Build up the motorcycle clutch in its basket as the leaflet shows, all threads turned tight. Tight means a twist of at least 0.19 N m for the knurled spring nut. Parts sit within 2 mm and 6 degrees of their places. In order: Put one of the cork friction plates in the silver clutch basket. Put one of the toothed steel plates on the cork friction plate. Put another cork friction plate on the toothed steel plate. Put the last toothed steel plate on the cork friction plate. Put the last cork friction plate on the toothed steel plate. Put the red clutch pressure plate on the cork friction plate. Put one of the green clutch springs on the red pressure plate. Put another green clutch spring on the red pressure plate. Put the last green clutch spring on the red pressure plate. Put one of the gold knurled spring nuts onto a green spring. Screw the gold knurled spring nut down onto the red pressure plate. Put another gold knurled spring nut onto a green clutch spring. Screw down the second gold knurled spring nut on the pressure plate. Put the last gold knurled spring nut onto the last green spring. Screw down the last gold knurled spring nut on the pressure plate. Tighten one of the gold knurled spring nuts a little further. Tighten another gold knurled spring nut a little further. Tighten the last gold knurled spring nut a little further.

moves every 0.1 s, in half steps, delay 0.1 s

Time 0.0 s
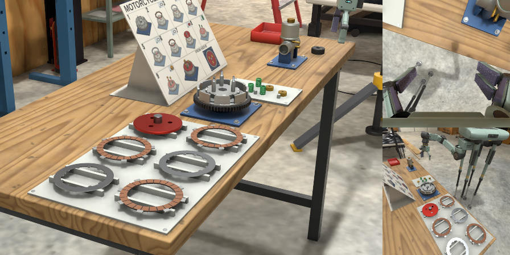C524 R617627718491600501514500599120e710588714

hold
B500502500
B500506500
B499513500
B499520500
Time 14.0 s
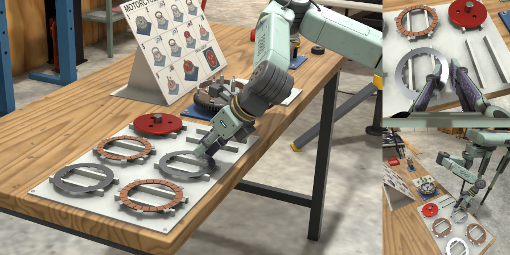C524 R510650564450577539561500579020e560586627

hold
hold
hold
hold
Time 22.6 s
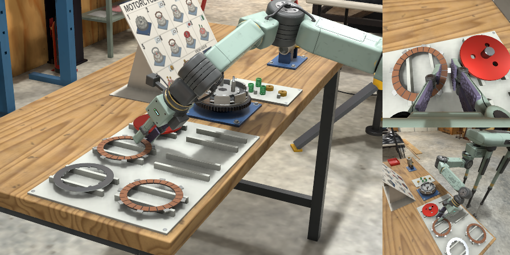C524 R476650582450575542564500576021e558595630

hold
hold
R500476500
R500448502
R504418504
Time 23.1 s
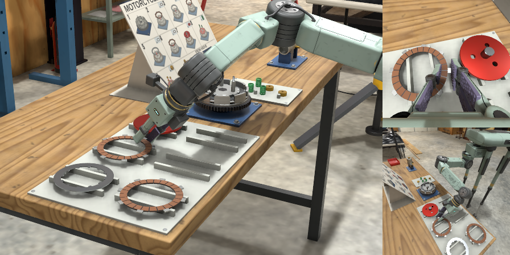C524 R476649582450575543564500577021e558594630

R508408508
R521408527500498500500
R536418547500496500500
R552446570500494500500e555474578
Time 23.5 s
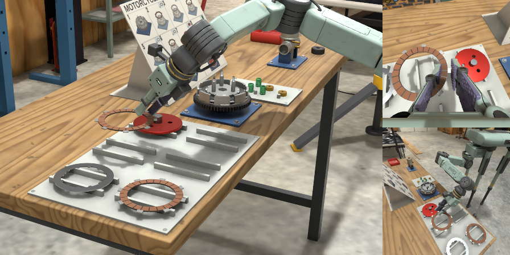C524 R478631584449575542564500577021e562586632

R561472582500492500500
R565494588500492500500
R567500590500492500500
R569504591500492498500
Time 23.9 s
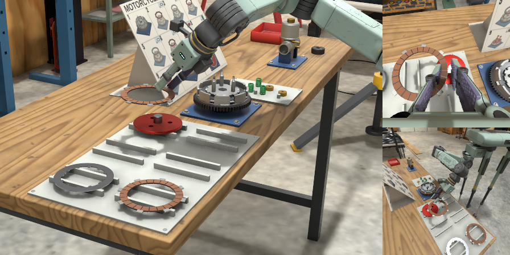C524 R489624600446575539560501580021e575581649

R567506590500492498500
R567504588500492498500
R567504588500492498500
R567502588500492500500
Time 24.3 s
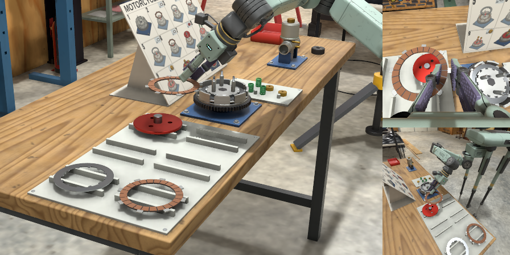C524 R503624618444575536554500584021e594583666

R567502588500492500500
R565502588500492500500
R567504588500492498500
R563502584500494498500
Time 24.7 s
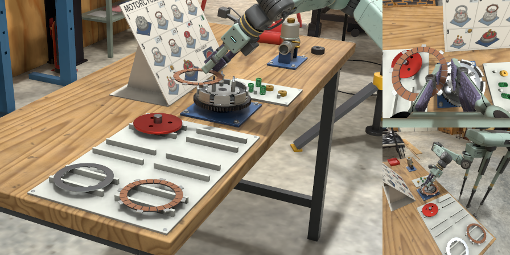C524 R517624637442575532549500587021e618588678

R557502576500494500500
R548502564500494500500
R536500547
R519500527
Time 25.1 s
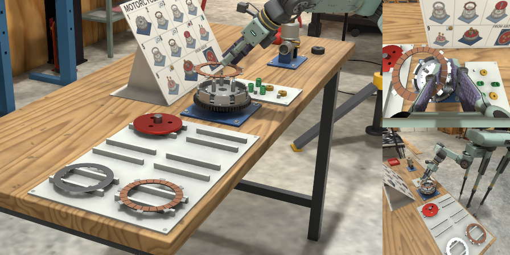C524 R529625652441575529545500590021e640595683

hold
hold
hold
R500522500
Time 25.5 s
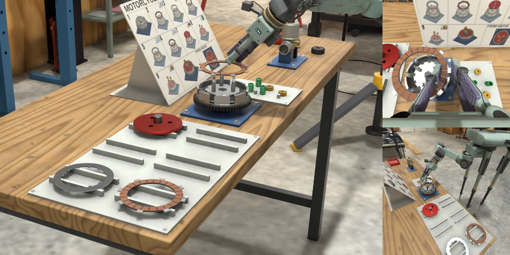C524 R532625656441575529544500590021e644596683

R500544502
R502554502
R502548500
R500534498
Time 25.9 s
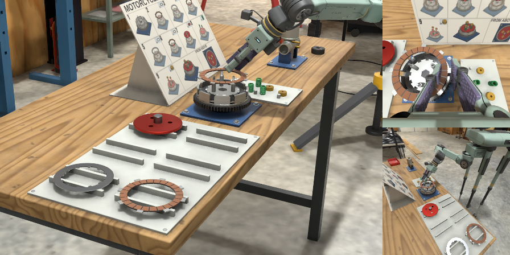C524 R532632656441575529544500590021e645600684

R500524498
R500518500502498498500
R500516500500498498510
R500510500500500500505
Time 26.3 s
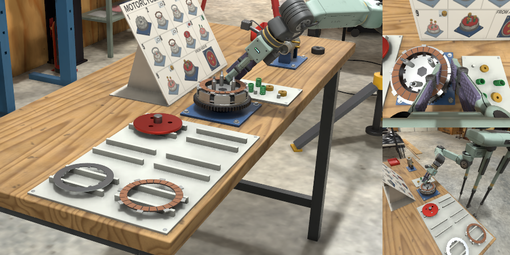C524 R532638656441575530544499590021e645603684

R500504500
hold
hold
hold
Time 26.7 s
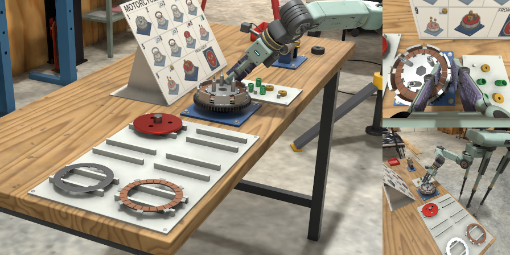C524 R532639656441575530544499590026e645603685

R500476500
R498450498500500500494
R489428486
R475428465
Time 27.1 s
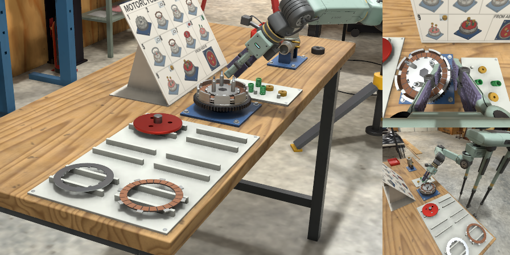C524 R531633656441575530544499590026e644601684

R456448440500498500500
R443476422
R435494412500498500500
R433498410500498502500
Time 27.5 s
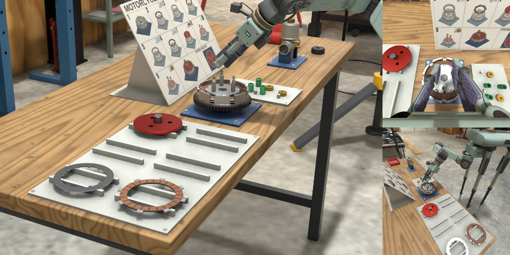C524 R522624643441575529543499590024e631592682

R435500410500496502500
R437500412
R435500410
R435500410500498502500e400490448
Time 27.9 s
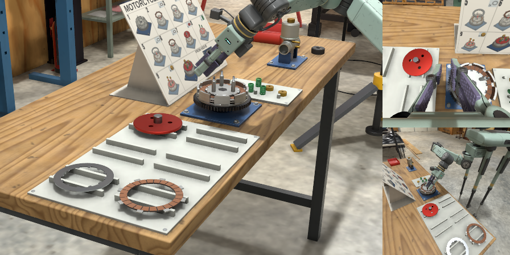C524 R509624624440575528542499591020e609586675

R435500410
R435500412500498502500
R435498410500496502500
R435498410e412526435
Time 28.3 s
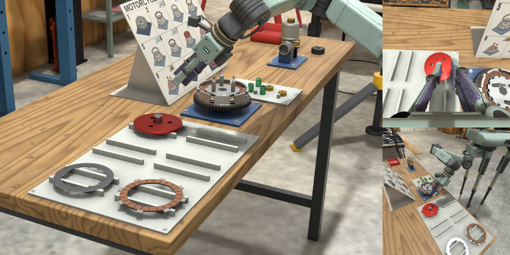C524 R495624606439575528541500591020e588583663

R435500410e412534429
R435502412500498500500e425522423
R435500410500496502500
R437498412
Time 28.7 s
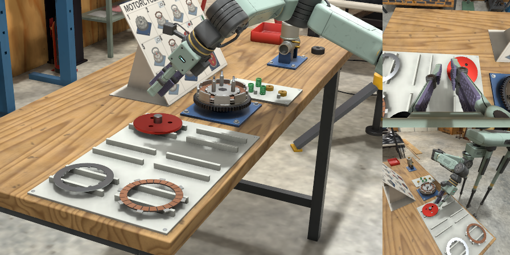C524 R482624587439575527539499592020e571587647

R435498412
R435500412500498502500
R437502412500496502500
R435506412
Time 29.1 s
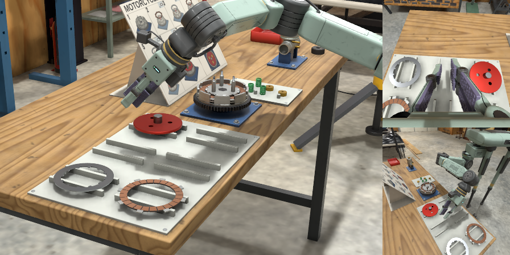C524 R468624568439575526538500592020e560588628

R439524418
R443544422500498502500
R456568442
R471580463
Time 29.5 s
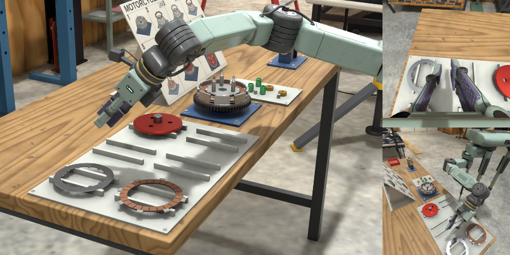C524 R456630552438574525537499593020e553593607

R485576483500498502500
R494558496
R498530500
hold
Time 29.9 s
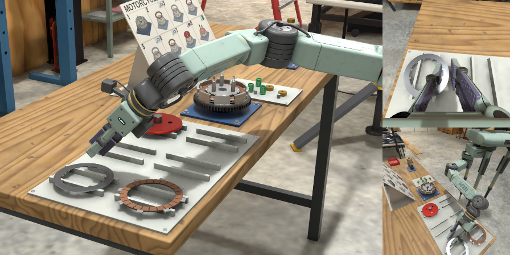C524 R454644548437574525537499593020e550600602

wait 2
R500500500
R500502500
R500512500
R500522500
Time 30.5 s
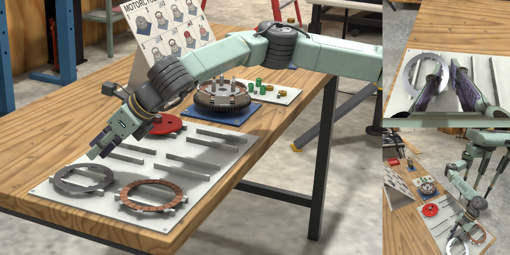C524 R454644548437574525536500593020e550601602

R500528500
R500524502
R502514502
R502506502
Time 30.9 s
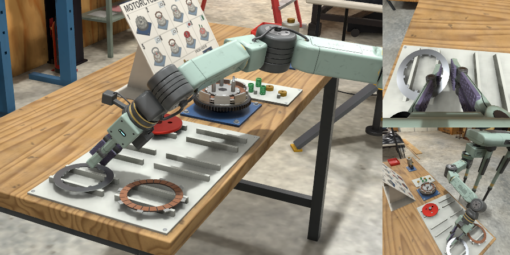C524 R454649548437574525536500593020e550603602

R500504502
R500506502
hold
hold
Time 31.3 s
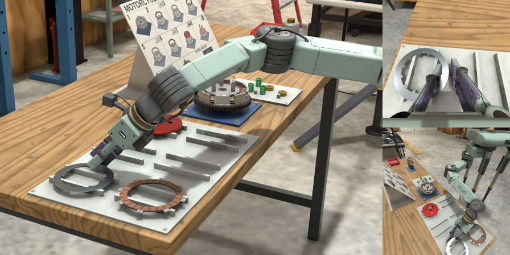C524 R454650549437574525536500593020e550604603

hold
R500500500500500500480
hold
hold
hold
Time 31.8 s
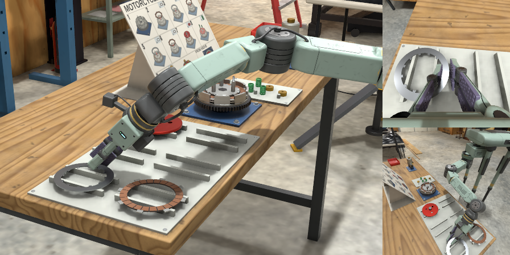C524 R454650549437574525536500593014e550604603

hold
hold
hold
hold
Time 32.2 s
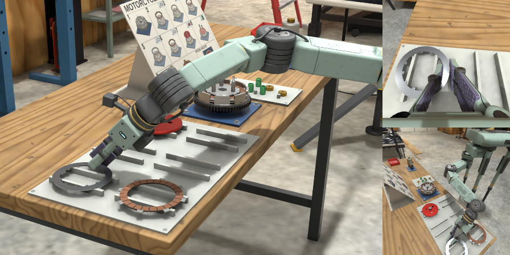C524 R454650549437574525536500593013e550604603

R500474500
R500446500
R504416502
R510404510
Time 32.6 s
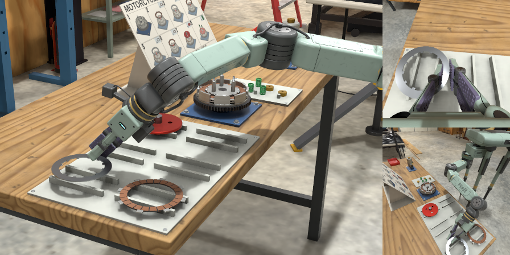C524 R454643549437574525536500593013e550601603

R523404531500504502500
R538416551500506502500
R553450572500508500500
R563476584500508498500
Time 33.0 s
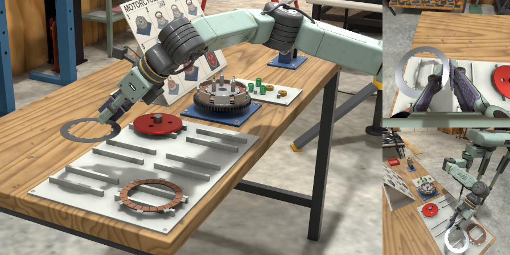C524 R460625556437573526538500592013e553592609

R569494591500510498500
R571500593500510498500
R571502593500510498500
R571504593500510498500
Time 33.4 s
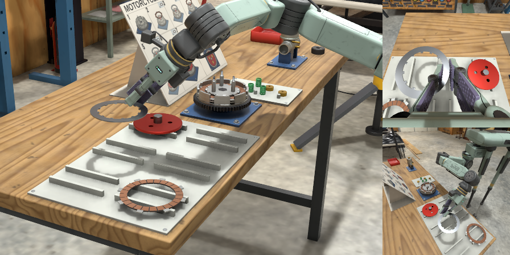C524 R474623574439573530544500590013e560587628

R571504593500512500500
R569504593500512498500
R571502593500510498500
R571502593500510498500
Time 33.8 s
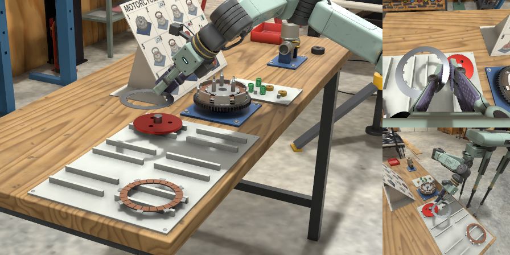C524 R488624593441574534550500587013e571586646

R571502593500510500500e571508577
R571502593498510500500
R571504593498510498500
R571504593500510498500
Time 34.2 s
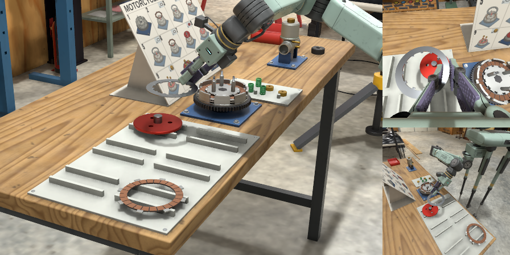C524 R502624612443573537555501583013e585586662

R571504593500510498500
R571502593500512500500
R571502593500512500500
R569502591500510500500
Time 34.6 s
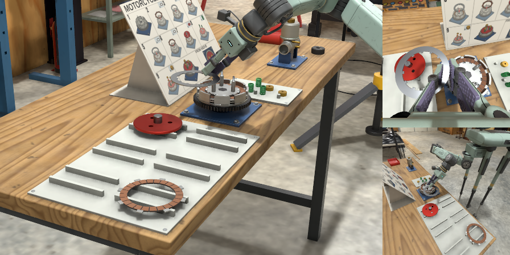C524 R517624631446574541561500579013e604588674

R565502584500508498500
R561502580500508498500
R552502566500508500500
R538500549500506500500
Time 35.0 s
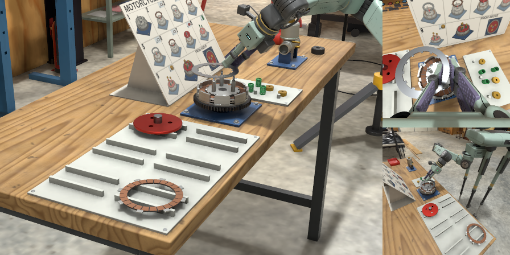C524 R530625648449574544566500576013e625592681

R519500527500504500500
R508500510
hold
hold
R498514498508492492500
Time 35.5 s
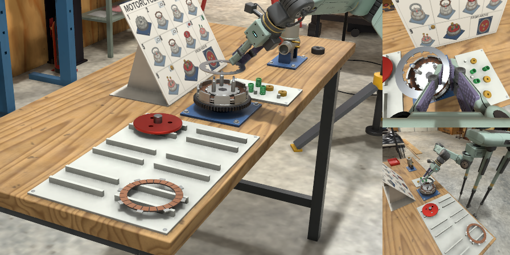C524 R534625653450574545567500574013e633593683

R496530496516486487500
R496538494521486485500
R496536494518492487500
R498528496510498490500
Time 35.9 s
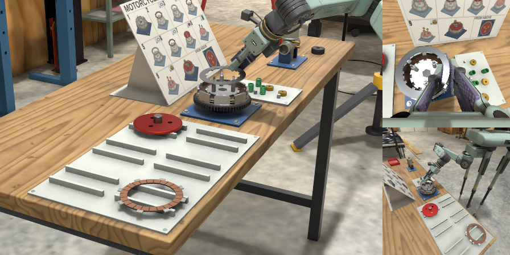C524 R533630652452573549561488578013e630592682

R500520498
R502516500
R502514500500500500510
R500508500500500500506
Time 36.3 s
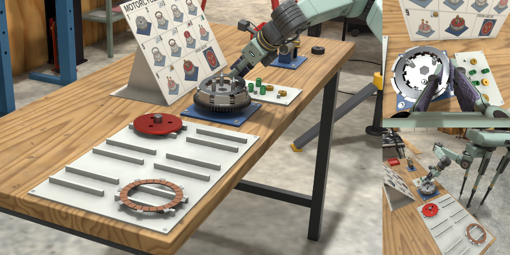C524 R533635652455573552560482578013e627591681

hold
hold
hold
hold
R500476500
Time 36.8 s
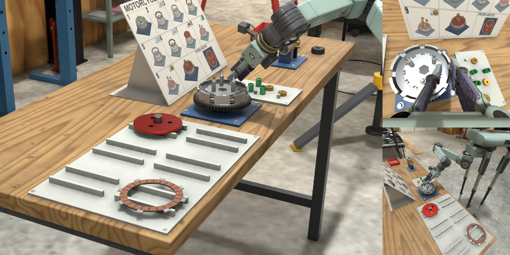C524 R533636652455573552560482578019e627592681

R498452494500498500508
R489438468498496502500
R478446439498494502500
R467466413496492502500e423478475
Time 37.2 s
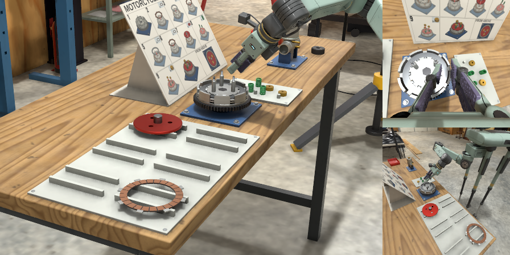C524 R533628649454573551559482579023e626588680

R462486401496492500500
R460498396496492502500
R460502392496490502500
R462500395496490502500
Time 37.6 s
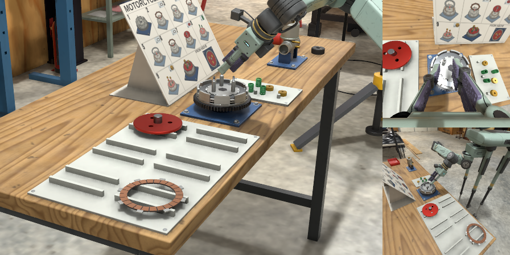C524 R525623630451574546555485582027e609584674

R462500397496490502500
R460500393494490502500
R462500397494490502500
R462500395494490502500
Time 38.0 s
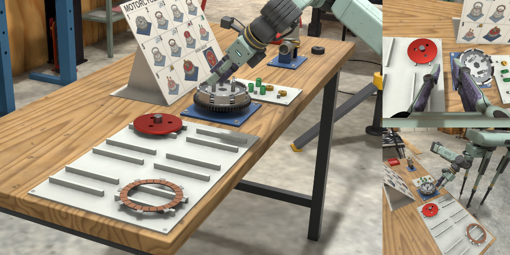C524 R517623608447574541549488586027e591580663

R460500394496490502500e426502433
R460500394496490502500
R460500394496488504500
R460500393494488504500
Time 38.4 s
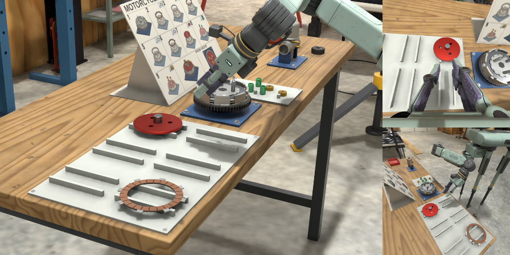C524 R509623586444575535544491589027e576580649

R462500395494490504500
R462500397494490502500
R462500397496490502500
R460502393496490502500
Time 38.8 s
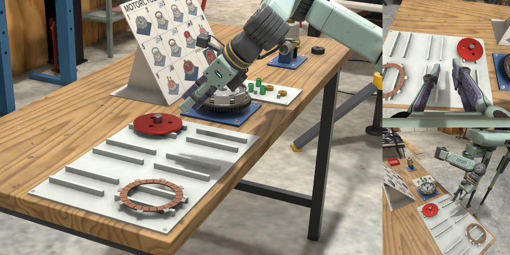C524 R501624565441575528538495593027e565580633

R460506394496490504500
R462524401494490504500
R467544413494490502500
R474568431496492502500
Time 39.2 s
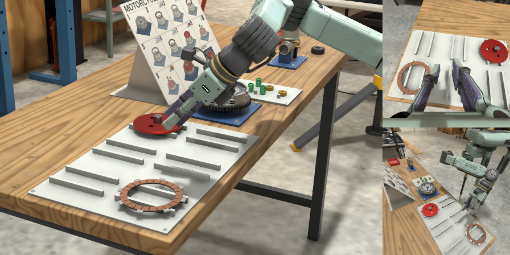C524 R493625543438575522532498595027e558583616

R482580453
R491578478
R496560492498498500500
R500532500
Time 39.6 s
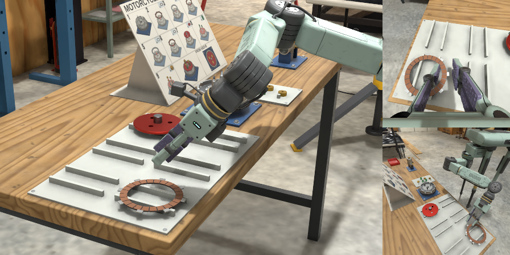C524 R489640532437575519528499596027e553591607

hold
hold
hold
hold
R500512500
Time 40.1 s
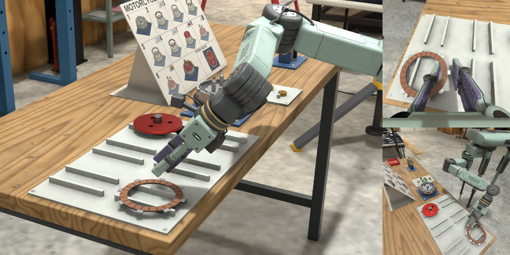C524 R489644532437575518528500596027e553593608

R500522500
R500528500
R500524500
R500514500
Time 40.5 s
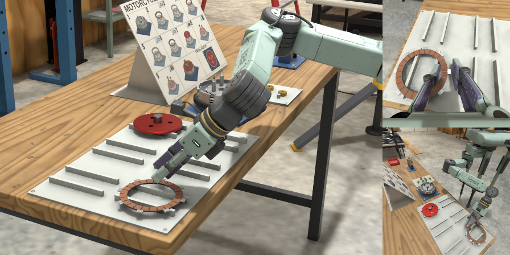C524 R489648532437575518528500596027e552594608

R500506502
R500504502
R500506502
hold
